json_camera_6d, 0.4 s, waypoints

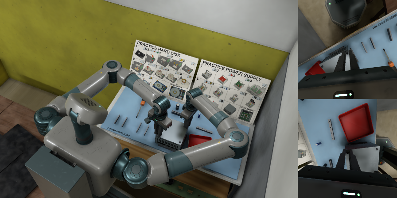R 218 147 1674, -4 63 78, -62 59 -51, 15. L 51 190 1631, -4 63 78, -73 -55 41, 15. Base. Camera 1496, 4 -63 -78
{"right": {"position": [0.218, 0.147, 1.674], "rotation": [0.782, 0.504, -0.366, -0.621, 0.594, -0.511], "gripper": 0.015}, "left": {"position": [0.051, 0.190, 1.631], "rotation": [-0.687, 0.550, -0.474, -0.726, -0.553, 0.409], "gripper": 0.015}, "base": [0.000, 0.000, 0.000]}

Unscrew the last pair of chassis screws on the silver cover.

{"right": {"position": [0.218, 0.147, 1.674], "rotation": [0.999, 0.042, 0.009, -0.027, 0.778, -0.628], "gripper": 0.000}, "left": {"position": [0.051, 0.190, 1.632], "rotation": [-0.119, 0.771, -0.625, -0.992, -0.117, 0.045], "gripper": 0.000}, "base": [0.000, 0.000, 0.000]}
